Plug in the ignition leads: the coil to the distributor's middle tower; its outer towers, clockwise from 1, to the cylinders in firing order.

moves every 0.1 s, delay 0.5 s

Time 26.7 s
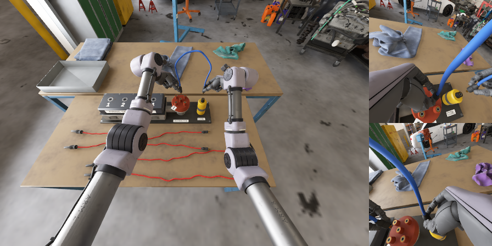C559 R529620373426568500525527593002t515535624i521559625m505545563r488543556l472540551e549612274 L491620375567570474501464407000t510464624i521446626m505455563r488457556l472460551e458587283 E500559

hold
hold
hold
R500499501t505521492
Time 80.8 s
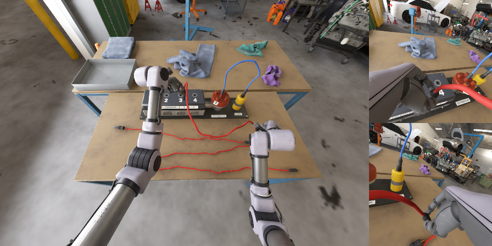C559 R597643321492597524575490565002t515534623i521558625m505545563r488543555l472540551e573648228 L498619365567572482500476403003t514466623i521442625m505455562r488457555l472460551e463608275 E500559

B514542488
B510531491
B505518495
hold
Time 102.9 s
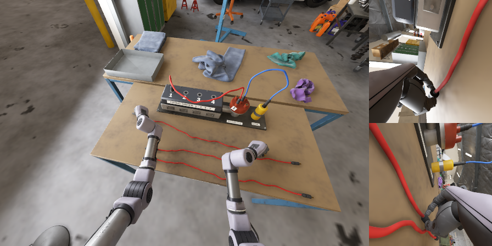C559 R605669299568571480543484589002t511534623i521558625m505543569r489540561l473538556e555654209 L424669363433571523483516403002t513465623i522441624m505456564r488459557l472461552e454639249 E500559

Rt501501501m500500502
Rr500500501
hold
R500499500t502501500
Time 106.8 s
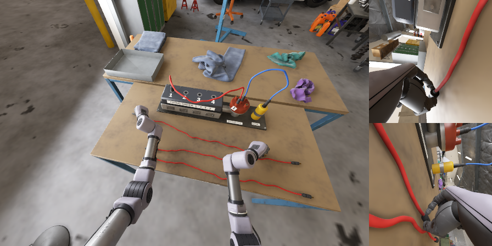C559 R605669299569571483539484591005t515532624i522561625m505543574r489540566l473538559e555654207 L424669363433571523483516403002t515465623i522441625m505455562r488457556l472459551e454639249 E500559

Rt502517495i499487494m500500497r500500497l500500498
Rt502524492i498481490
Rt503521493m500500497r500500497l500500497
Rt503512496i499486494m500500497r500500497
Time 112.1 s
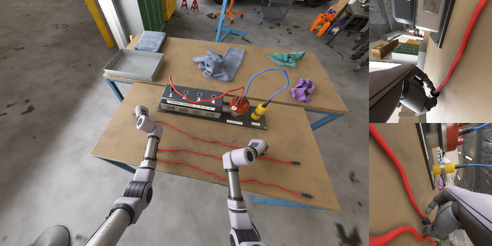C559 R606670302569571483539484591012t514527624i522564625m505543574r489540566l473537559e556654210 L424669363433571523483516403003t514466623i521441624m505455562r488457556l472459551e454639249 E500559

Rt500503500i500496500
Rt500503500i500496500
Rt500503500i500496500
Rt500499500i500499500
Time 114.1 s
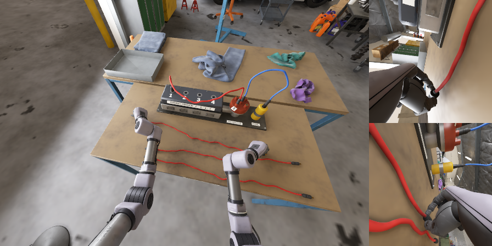C559 R605667297569571483539484591002t513535623i521558625m505544564r488541557l473539552e555654205 L423666355434571524481515403003t514466623i521441624m505455562r488457556l472459551e456643241 E500559

R501444494506503500500 L492461470497507500500
R502442497506502499500 L495458477497506500500
R502442499506502499500 L499455485497504500500
R503443501506502499500 L501452491498503500500
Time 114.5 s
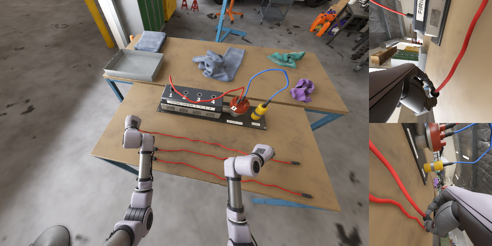C559 R603653289568572485540480589002t514534624i521558625m505545563r488542556l472539551e551654202 L419657335437572529470512405003t514466623i521441624m505455562r488457556l472459551e455650225 E500559

R503443503506501500500 L504450497
R504443503506501500500 L505449500500499500500
R503444503506500499500 L506447504500497500500
R503444503507500499500 L508445507501496500500
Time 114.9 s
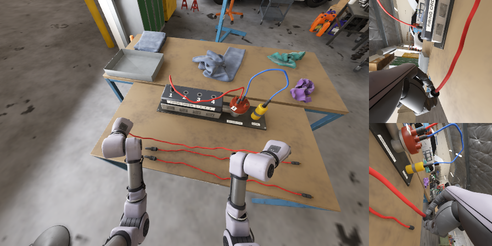C559 R603630287568573490543472586002t514534624i521558625m505545563r488542556l472540551e549653213 L417640324439573532461508408003t515466623i521441624m505455562r488457556l472459551e452651224 E500559

R502445502507499499500 L508444510502494500500
R502445500507499500500 L508444513503492500500
R502448499507498500500 L507447515503491500500
R501450496508497500500 L506450516503490500500
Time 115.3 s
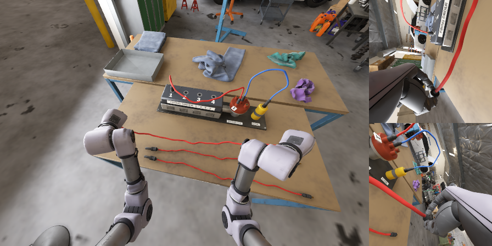C559 R605606288568573496543464583002t514534624i521558625m505545563r488542556l472540551e550648234 L419619323439573532462508408003t515466623i521441624m505455562r488457556l472459551e456644239 E500559

R501454493507497499500t506521492r500501500l500501500 L506458516504490500500
R502463492505498500500 L505470514504491500500
R502478493503499500500 L503484508502494500500
hold
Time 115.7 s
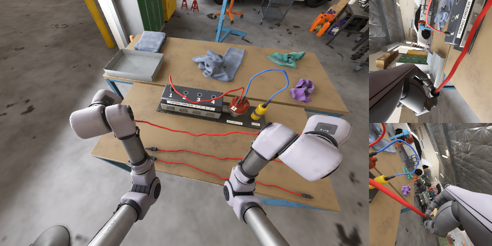C559 R605584289568573505542455579002t514534624i521558625m505545563r488542556l472540551e553635255 L422596328436572528471512405003t515466623i521441624m505455562r488457556l472459551e465630257 E500559

hold
hold
hold
hold
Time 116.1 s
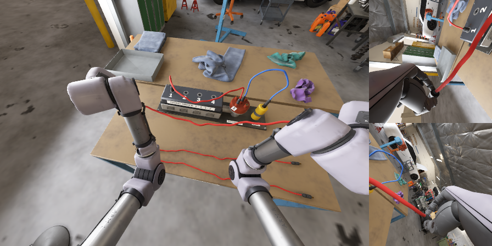C559 R606568286568572513539449577002t514534624i521558625m505545563r488543556l472540551e556621268 L424583333433571523483516403003t515466623i521441624m505455562r488457556l472459551e469619265 E500559

hold
hold
hold
L500501500
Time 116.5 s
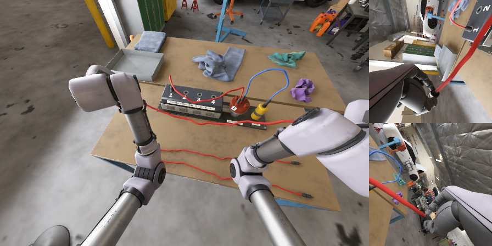C559 R606568286569572513539449577002t514534624i521558625m505545563r488543556l472540551e557621268 L424583333433571523483516403003t515466623i521441624m505455562r488457556l472459551e469619265 E500559

hold
hold
hold
B500498501
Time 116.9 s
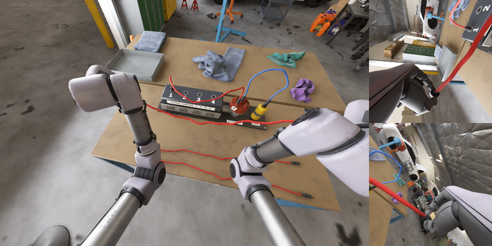C559 R606568286569572513539449577002t514534624i521558625m505545563r488543556l472540551e556621268 L424583333433571523483516403003t515466623i521441624m505455562r488457556l472459551e469619265 E500559

B500493503
B501484505
B501475508
B501466511
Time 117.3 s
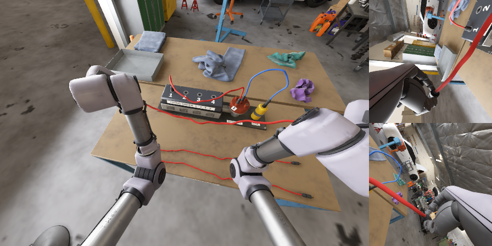C559 R606568286569572513539449577002t514534624i521558625m505545563r488543556l472540551e556622268 L424583333433571523483516403003t515466623i521441624m505455562r488457556l472459551e469619265 E500559

B502459514
B502452517
B503446519
B503441521
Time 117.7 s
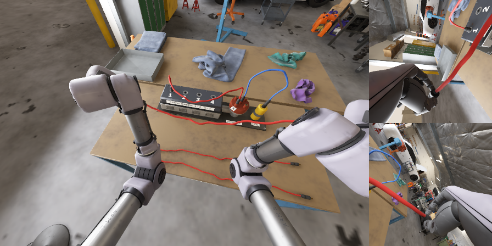C559 R606568286568572513539449577002t514534624i521558625m505545563r488543556l472540551e557622268 L424583333433571523483516403003t515466623i521441624m505455562r488457556l472459551e469619265 E500559

B503437522
Rt507521492 B504431524
B504428525
B504428525
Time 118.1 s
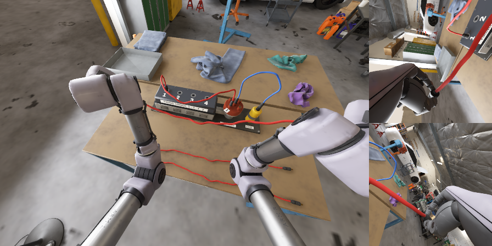C559 R606568286568572513539449577002t514534624i521558625m505545563r488543556l472540551e557622268 L424583333433571523483516403003t515466623i521441624m505455562r488457556l472459551e469619265 E500559

B504427525
B504428525
B504428525
B504431524
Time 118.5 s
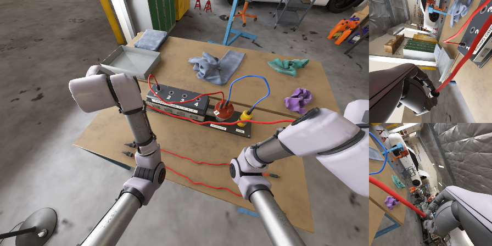C559 R606568286569572513539449577003t516534624i521558625m505545563r488543556l472540551e556622268 L424583333433571523483516403003t515466623i521441624m505455562r488457556l472459551e469619265 E500559

B503433523
B503438522
B503442521
Rt503521492 B503449518
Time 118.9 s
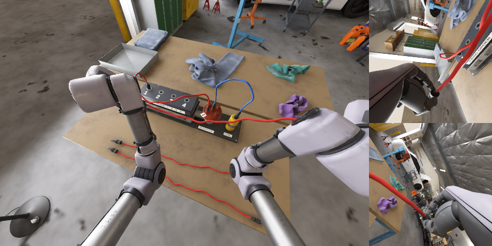C559 R606568286569572513539449577003t517534624i521558625m505545563r488543556l472540551e556622268 L424583333433571523483516403003t515466623i521441624m505455562r488457556l472459551e469619265 E500559

B502457515
B501465512
B501472510
R499500500 B501480507
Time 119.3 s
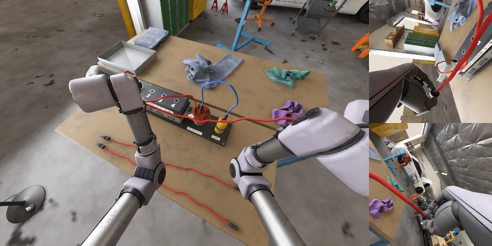C559 R606568286569572513539449577003t517534624i521558625m505545563r488543556l472540551e556621268 L424583333433571523483516403003t515466623i521441624m505455562r488457556l472459551e469619265 E500559

B501488504
hold
hold
hold
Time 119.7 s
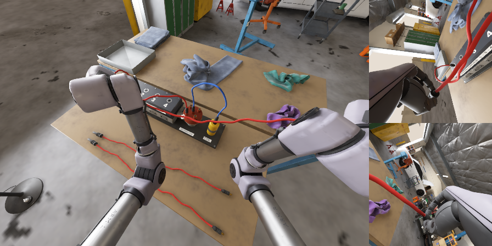C559 R606568286569572513539449577002t515534624i521558625m505545563r488543556l472540551e556621268 L424583333433571523483516403003t515466623i521441624m505455562r488457556l472459551e469619265 E500559

hold
hold
hold
hold
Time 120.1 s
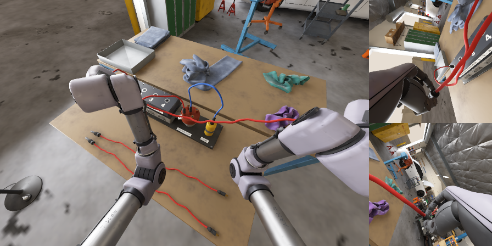C559 R606568286568572513539449577002t515534624i521558625m505545563r488543556l472540551e556621268 L424583333433571523483516403003t515466623i521441624m505455562r488457556l472459551e469619265 E500559

hold
R491501516 L505489507502499495500
R482502532500499501500 L510479515504498490500
R474501542501496505500 L513472522506497486500
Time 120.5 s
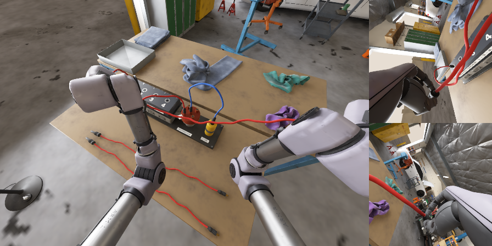C559 R606568286569572513539449577002t515534624i521558625m505545563r488543556l472540551e556621268 L424583333433571523483516403003t515466623i521441624m505455562r488457556l472459551e469619265 E500559

R471498544503492510500 L517473525506497483500
R469496542503490513500 L520475525506497481500
R466494542503488514500 L520476526507497480500
R463493541503487514500 L518478526506497481500t504481493i499518492
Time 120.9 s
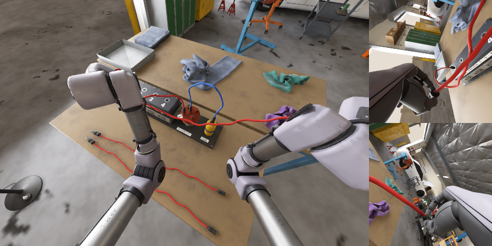C559 R602569292568572513539449577002t515534624i521558625m505545563r488543556l472540551e549622268 L426579336438574524486520403003t515466623i521442624m505455562r488457556l472459551e468615268 E500559

R461492540503486514500 L518480526505498481500
R460492538502486514500 L518483525504498481500
R460492537501486514500 L516485525504499481500
R458491537500485513500 L515487525503499482500
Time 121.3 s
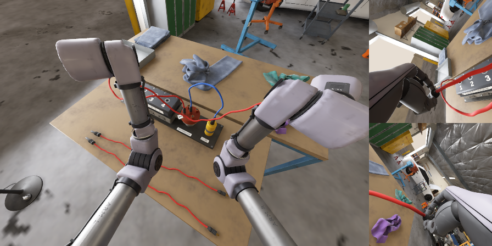C559 R589568310553581523537453580002t515534624i521558625m505545563r488543556l472540551e538615271 L434569347457586528497530405003t514466623i521442624m505455562r488457556l472459551e466603276 E500559

R458492536499485513500 L513490524502498482500
R457493535498485513500 L512492523502498481500
R457495535497485513500 L510495522501498481500
R456497534495485513500 L509498522499498481500
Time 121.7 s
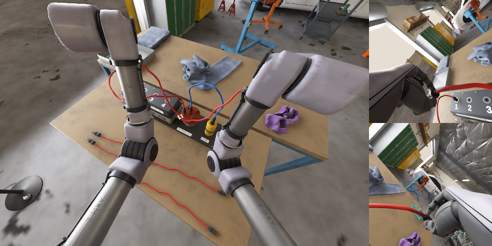C559 R571565327531589533530458586002t515534624i521558625m505545563r488543556l472540551e532606274 L443562358481593532509535407002t514466623i521442624m505455562r488457556l472459551e464593280 E500559

R457499533494486513500 L508501521498497481500
R460502531493486513500 L506505518498497481500
R461506529492486514500 L505509517497497481500
R465510526491487513500 L503512515497497482500
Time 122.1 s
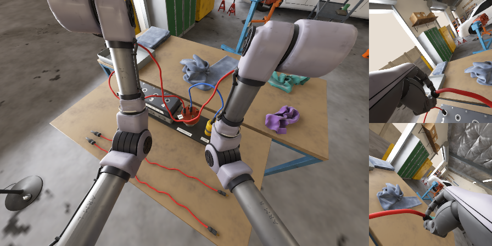C559 R553562342507594534518465592002t515534624i521558625m505545563r488543556l472540551e530598277 L449558368505594534521532408002t513466623i521442624m505455562r488457556l472459551e460586283 E500559

R467514525490488513500 L502515514496496483500
R471519522489488513500 L501521511495496484500
R473524519488489513500 L500525510495495484500
R477528516488490513500 L499529508495495484500
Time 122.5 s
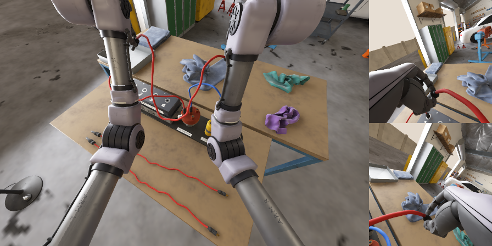C559 R534563355484596523504478597002t514534624i521558625m505545563r488543556l472540551e532591280 L453560376529591531532521408002t513466623i521442624m505455562r488457556l472459551e455582285 E500559

R479534514488491513500 L498534507495495485500t507481493
R482540511487491513500t506521492 L497540505495495485500
R486546508487491513500 L498545503495495486500
R490551504487492513500 L498550502495495487500
